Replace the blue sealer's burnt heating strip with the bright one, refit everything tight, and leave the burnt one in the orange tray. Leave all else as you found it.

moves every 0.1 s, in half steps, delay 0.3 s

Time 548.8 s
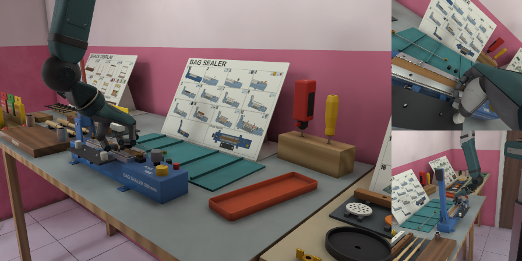C516 R452570445496599512588498548000t518537605i519556608m507544570e445433433

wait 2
Ri500501500m500500501
Rt499499502i499502500m500500504
hold
R500498500t499494502i499505500
R497486504497496499500
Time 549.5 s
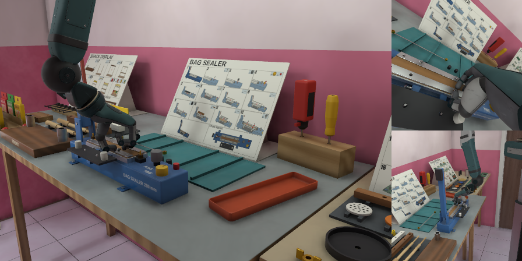C516 R452571445496599512588498548003t518534605i518561608m507543571e445433433

R494474507495490498500
R492478511489482496500t500498500
R489490514487478495500
R488498517485476496500
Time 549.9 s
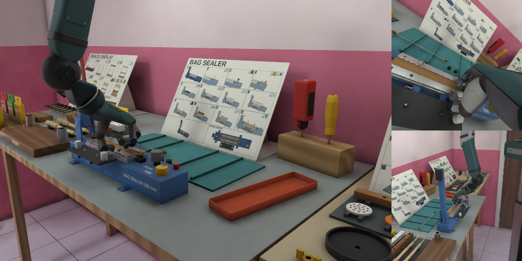C516 R452569446496599511587498550010t517529607i517565608m507544574e445432433

R488504517487476495500
R490512511489480496500
R493518508492486497500
R495520504496492500500
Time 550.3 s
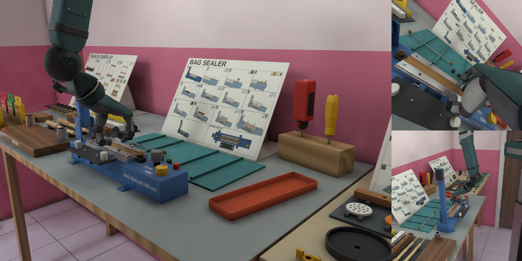C516 R450567448498600501578501563012t517528607i517566608m507544574e442427435

R497516504
R498512501
R500510500
hold
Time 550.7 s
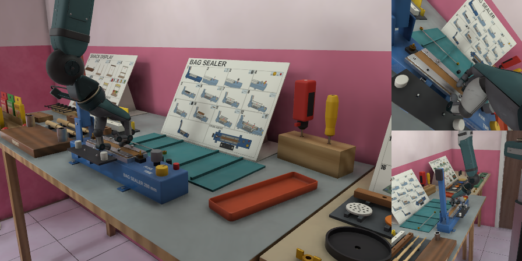C516 R449570449500600496572503569012t517528607i517566608m507544574e441429437

hold
Rt500501500i500500501
Rt500505500i500496501
hold
Ri500495500
Rt500503499i500495500
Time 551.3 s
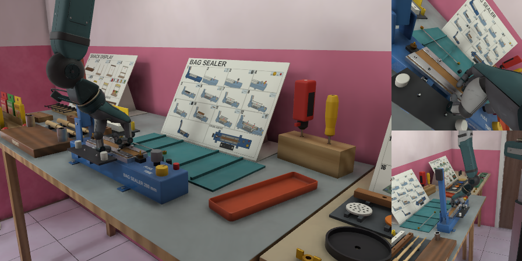C516 R449572449500600497572502569011t517528607i518565607m507544574e441431438

Rt500497499i501495500
Ri501495500
Ri501495500
Rt500499500i500495500
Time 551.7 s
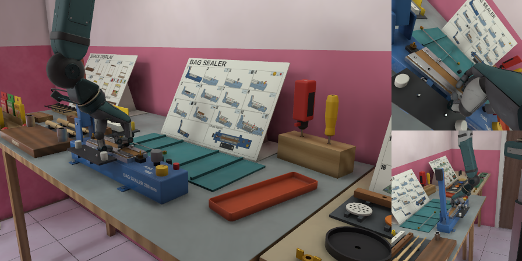C516 R449571449500600497572502569005t517532607i518561608m507544574e441431438

Ri500497500
Rt500502500i500498499
Rt501504498i501497497m500500497
Rt501507498i502494496
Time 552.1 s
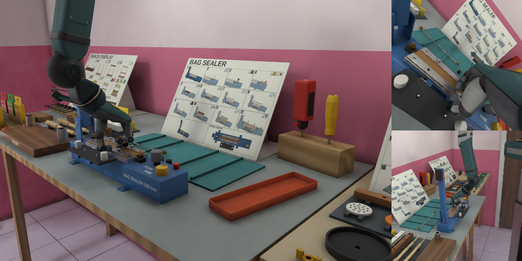C516 R449571450500600497572502569006t517529606i518557608m507544574e441431438

Rm500500497
Rt500506497i501492496m500500497
Rm500500497
Rm500500497
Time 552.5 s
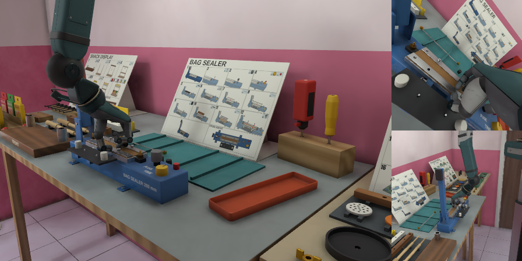C516 R449571449500600497572502569004t518532607i519558608m507544571e441431438

hold
R500504500m500500497
R500500500
R500496500
R500494500m500500497
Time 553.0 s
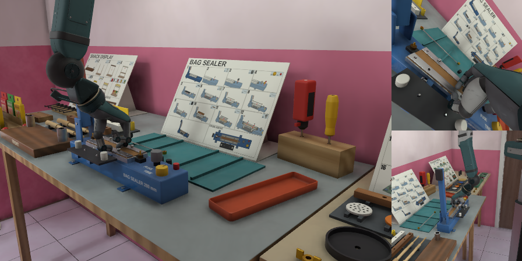C516 R449571449500600497572503569004t517532607i518558609m507544568e441431438

R502490499
R502490499
R500492500m500501499
hold
